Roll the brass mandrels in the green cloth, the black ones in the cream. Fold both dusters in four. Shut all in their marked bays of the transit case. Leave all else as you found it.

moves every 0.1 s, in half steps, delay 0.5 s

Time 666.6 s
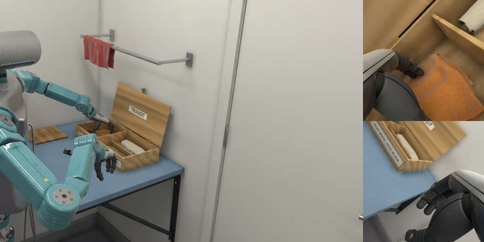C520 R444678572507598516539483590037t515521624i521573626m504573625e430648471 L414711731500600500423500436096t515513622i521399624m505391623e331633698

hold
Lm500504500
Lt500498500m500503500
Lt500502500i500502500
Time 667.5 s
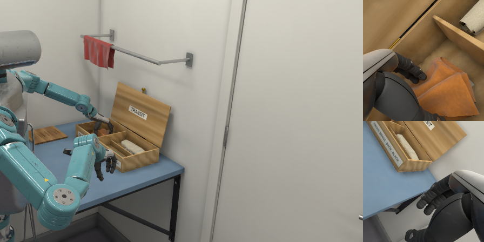C520 R444678572507598516539483590037t515521624i521573626m504573625e430648471 L415710731501600500423501436070t515491626i521408626m504403626e331633698

L498506499
hold
L498504499
hold
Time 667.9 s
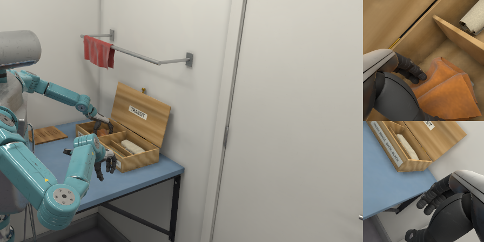C520 R444678572507598516539483590037t515521624i521573626m504573625e430648471 L414710731501600500423501436074t515495625i521409626m504403626e331633698

hold
hold
hold
L498506499
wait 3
L498498499
L498494499
L500490500
L500486500
L500484500t500505500i500496500m500501500
L500486500t500508500i500494500m500498500
L500492500
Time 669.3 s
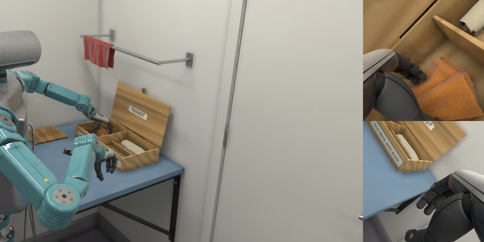C520 R444678572507598516539483590037t515521624i521573626m504573625e430648471 L414710731501600500423500436074t515496625i521409626m504404625e331633698

hold
hold
hold
L502494501502500501500t500498500i500501500m500502500
